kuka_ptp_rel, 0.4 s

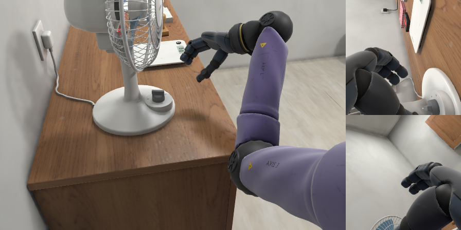R joints 69 11 -55 137 -7 -63 129, 424 70 392, 19 98 11, 90 -22 37, 83, tips 17 -11 104, 26 92 107, 7 92 107. L joints 56 6 -23 86 -40 -98 1, 652 316 115, -7 75 -66, -96 -24 -17, 60, tips 17 -2 106, 26 -78 106, 7 -78 106. Torso joints 237. Camera -12 462 475, 80 -11 -59, -16 -99 -4

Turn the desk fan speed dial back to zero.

L: PTP_REL {A1 -1.80, A2 0.23, A3 -0.76, A4 7.00, A5 2.62, A6 -0.15, A7 -4.66}
L: GRIP(60.0)
